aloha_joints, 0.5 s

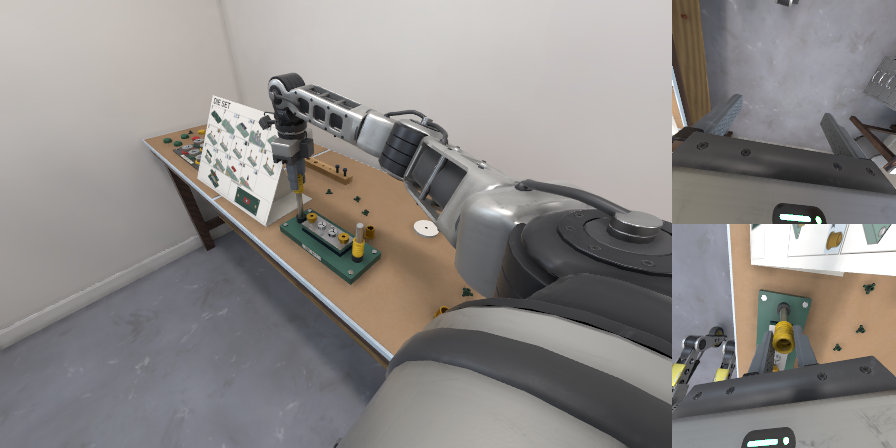R joints 78 43 -62 55 -109 100 -15, 560 -395 934, 0 0 -100, 38 -92 0, 26. L joints 134 35 -113 86 124 -97 46, 450 187 1143, 0 0 -100, 0 100 0, 110. Torso joints 382. Base. Head -46 40. Camera 99 -61 1265, 53 -55 -64, -72 -70 0
[2.331, 0.616, -1.969, 1.500, 2.165, -1.696, 0.799, 1.00, 1.360, 0.757, -1.088, 0.957, -1.895, 1.753, -0.259, 0.24, 0.382, 0.000, 0.000, 0.000, -0.800, 0.700]

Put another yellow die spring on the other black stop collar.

[2.331, 0.616, -1.968, 1.500, 2.165, -1.696, 0.799, 1.00, 1.308, 0.756, -1.094, 0.956, -1.898, 1.697, -0.259, 0.00, 0.382, 0.000, 0.000, 0.000, -0.799, 0.700]
